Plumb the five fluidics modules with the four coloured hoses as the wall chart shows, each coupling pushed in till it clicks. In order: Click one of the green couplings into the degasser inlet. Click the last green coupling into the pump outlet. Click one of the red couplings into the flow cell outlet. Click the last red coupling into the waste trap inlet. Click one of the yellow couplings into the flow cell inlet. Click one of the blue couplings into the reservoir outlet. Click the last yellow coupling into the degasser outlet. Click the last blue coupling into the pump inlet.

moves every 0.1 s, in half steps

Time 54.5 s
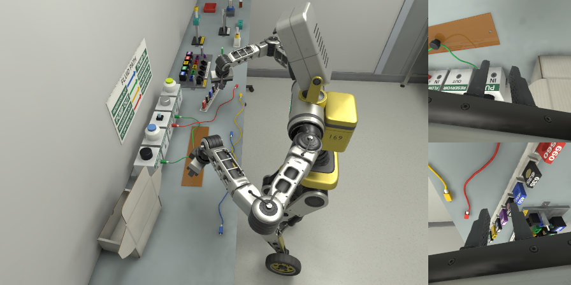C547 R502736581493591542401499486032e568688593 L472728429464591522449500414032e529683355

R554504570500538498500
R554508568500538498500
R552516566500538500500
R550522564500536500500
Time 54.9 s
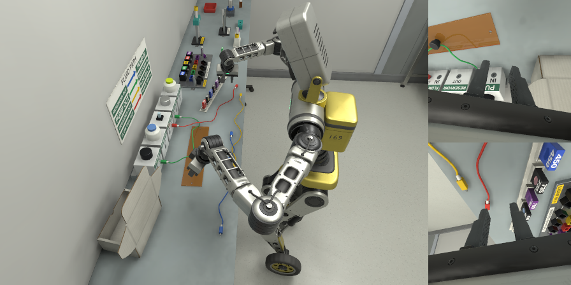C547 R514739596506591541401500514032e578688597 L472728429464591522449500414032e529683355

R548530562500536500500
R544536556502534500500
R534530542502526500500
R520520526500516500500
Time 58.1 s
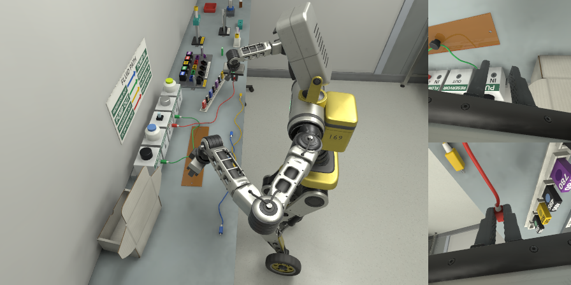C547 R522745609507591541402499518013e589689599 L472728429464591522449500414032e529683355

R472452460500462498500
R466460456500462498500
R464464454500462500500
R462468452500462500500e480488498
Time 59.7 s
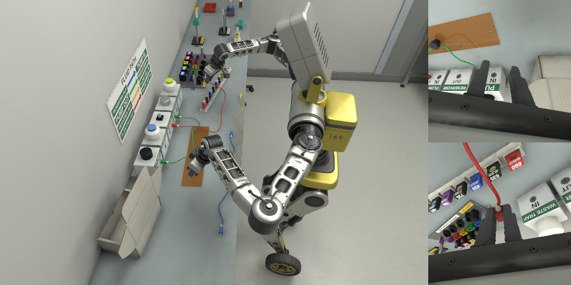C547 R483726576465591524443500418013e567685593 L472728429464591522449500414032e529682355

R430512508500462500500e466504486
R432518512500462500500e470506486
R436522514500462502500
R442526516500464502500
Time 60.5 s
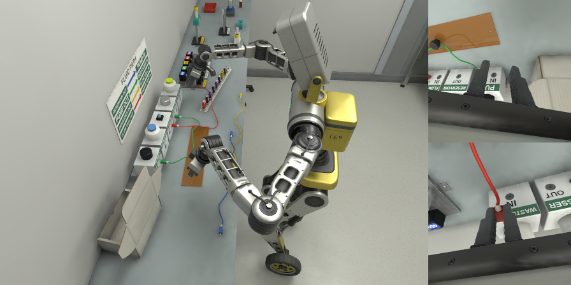C547 R460735581458591506487500401013e554689586 L472728429464591522449500414032e529683355

hold
hold
hold
R498514498
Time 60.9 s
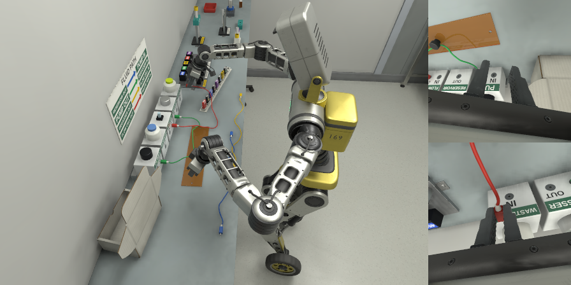C547 R459735581458591505488500401013e554689586 L472728429464591522449500414032e529683355

R496530494
R492552488
R490568484
R486574482
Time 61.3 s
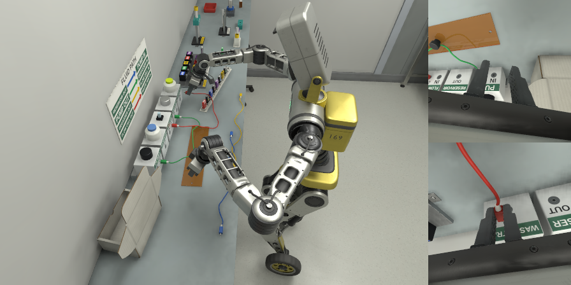C547 R458747578458591505488500401013e553694584 L472728429464591522449500414032e529683355

R482568484
R478542492
R476516500
R476502502500500502500
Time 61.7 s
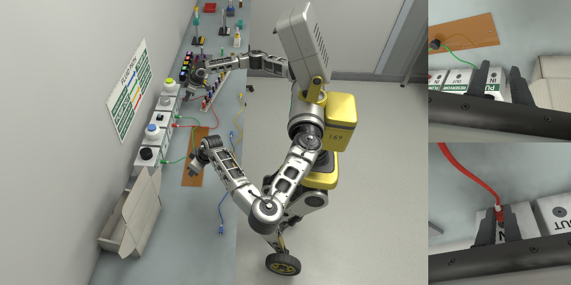C547 R453755577458591505488500401013e548698580 L472728429464591522449500414032e529683355

R476502502
R474502504502500504500
R470502506502500506500e480496482
R464502506502500508500
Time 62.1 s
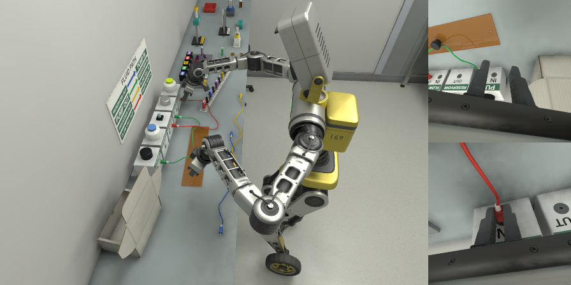C547 R451755577458591505488500401013e545698576 L473727429464590522448500414032e529683355

R458502508502500510500
hold
R466502506
hold
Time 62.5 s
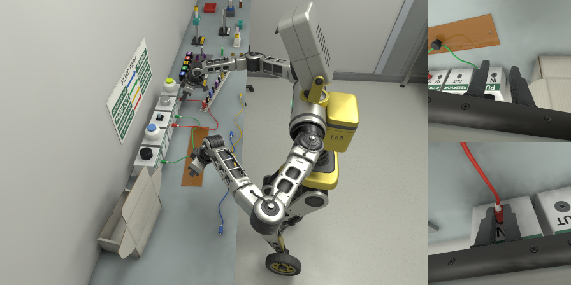C547 R449755577458591505489500401013e543698575 L473727429463590522448500414032e529683355

R468502506
R476502504500500508500
R484502502500500506500
R490502502500500504500
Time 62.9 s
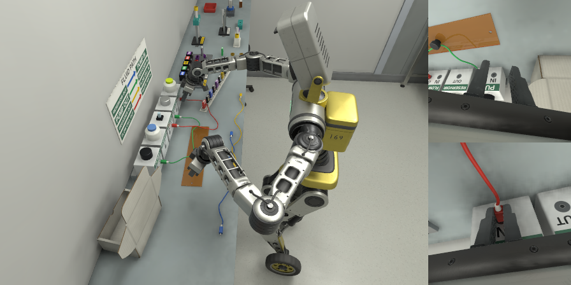C547 R449755577458591505488500401013e544698576 L473727429464591522449500414032e529683355

R496500500500500502500
R500500500
R502500498
R504500500500500500500
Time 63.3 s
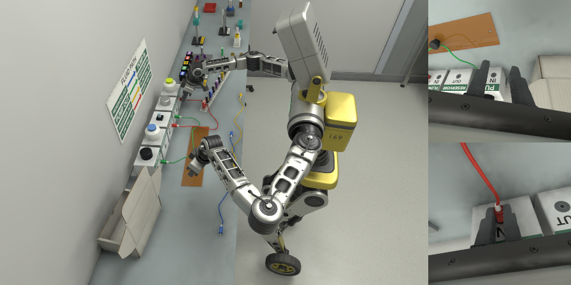C547 R449755577457590505488500401013e545698577 L472728429464591522449500414032e529683355

hold
hold
R504500500500500500519
hold
hold
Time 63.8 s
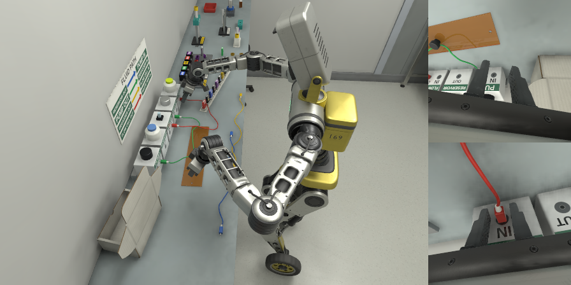C547 R450755577457590505488500401031e545698577 L472728429464591522449500414032e529683355

hold
R500498500
R502484500
R506468498
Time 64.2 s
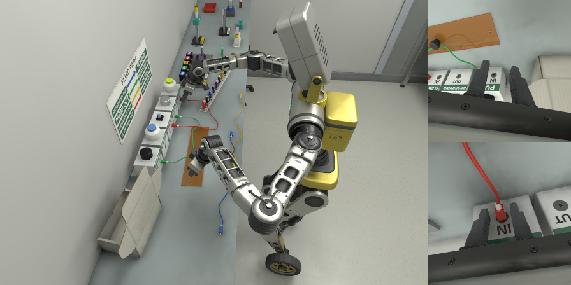C547 R450753577457590505488500401032e545697577 L472728429464591522449500414032e529683355

R522446496500492500500
R540430494500482498500
R554428484500472498500
R562440466500466500500e552476540
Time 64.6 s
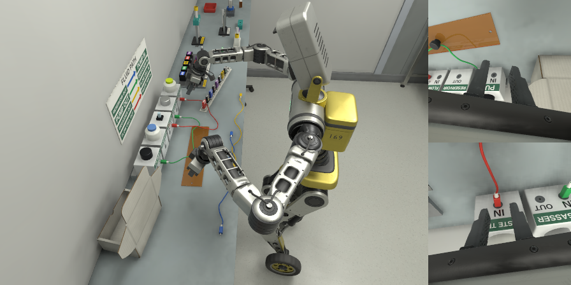C547 R460739574458591499504500400032e553692584 L472728429464591522448500414032e529683355

R560462442500464500500e546480532
R556482422498462500500
R552496410498462498500
R548500406500464498500
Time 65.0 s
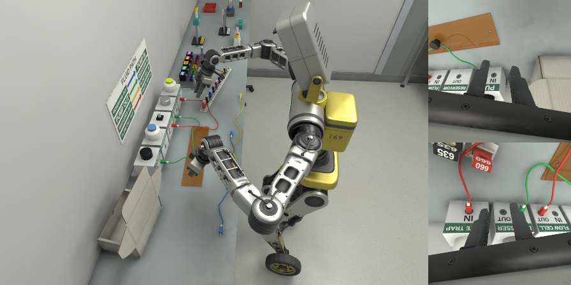C547 R472735558459590487530500405032e561690590 L472728429464591522449500414032e529683355

R546502404500464498500
R546502404500464500500
R546502406498466500500
R546502406498466500500
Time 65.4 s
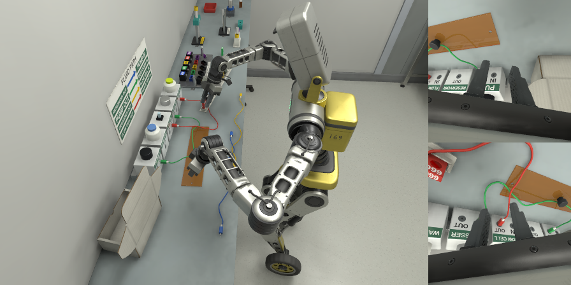C547 R482735538464590477554500416032e562691590 L472728429464591522449500414032e529683355

R546502404500464498500e484498492
R546502404500464498500e480496490
R546500404500464500500
R546502406500464500500
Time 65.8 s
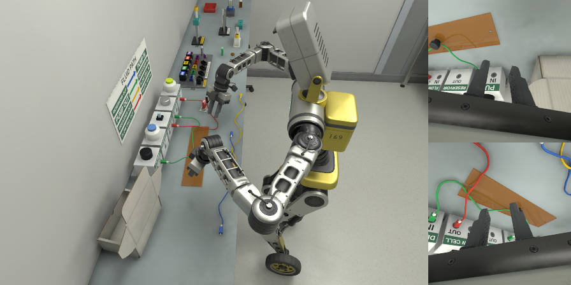C547 R492736517472591469574500433032e557691588 L472728429464591522449500414032e529682355

R546502406500466500500
R546502404498466498500
R546504404498464498500
R544506406500464500500
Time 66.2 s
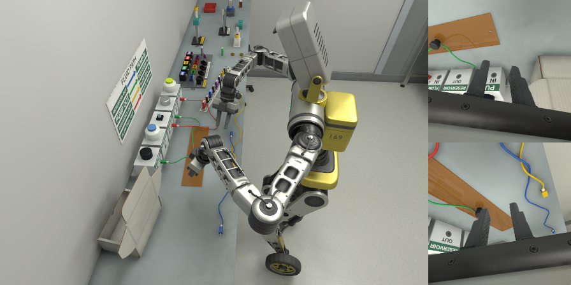C547 R501736499480591463588500452032e549693581 L472728429464591522449500414032e529682355

R544512406500464500500e452502458
R544522408500464500500
R542532414500466500500
R538538424500468500500
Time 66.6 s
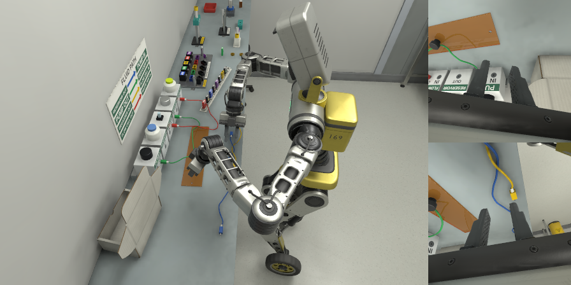C547 R512742478492591459598500480032e539695570 L472728429464591522449500414032e529683355

R526534444498476500500
R516524464498484500500
R508512484
hold
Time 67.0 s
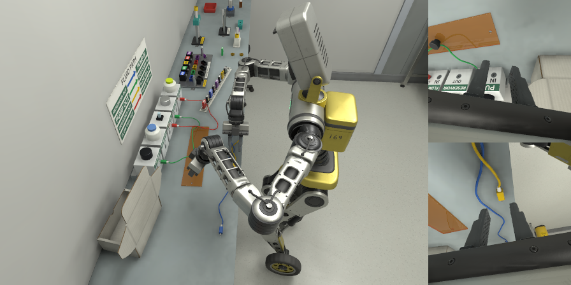C547 R515746471496591458599500490032e535699564 L472728429464591522449500414032e529683355

hold
hold
hold
R500512496500500500489
R500526490502502500500
